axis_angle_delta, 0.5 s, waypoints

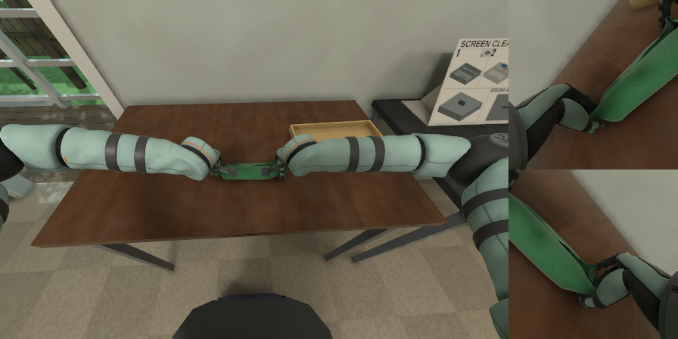R 542 -100 12, 0 0 -100, 100 2 0, 32, tips 13 19 104, 18 87 105, 3 41 105. L 540 102 13, 1 0 -100, -100 -2 -1, 3, tips 13 -30 105, 18 -48 106, 4 -45 106. Base. Head -2 38. Camera 207 -3 455, 61 -2 -79, -3 -100 1

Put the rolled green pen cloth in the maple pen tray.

right position: 0.0 0.1 1.6; rotation: -0.52 -0.17 -0.84 0.1; gripper: 2.5; thumb: 0.0 0.6 0.0; index: 0.0 0.0 0.0; middle: 0.0 -0.3 0.0
left position: 0.0 -0.1 1.4; rotation: 0.21 0.97 -0.12 0.4; gripper: 0.0; thumb: 0.1 -1.5 -0.4; index: -0.1 1.2 -0.3; middle: 0.0 0.7 -0.2
base: 0.0 0.0 0.0
head: -0.1 0.0
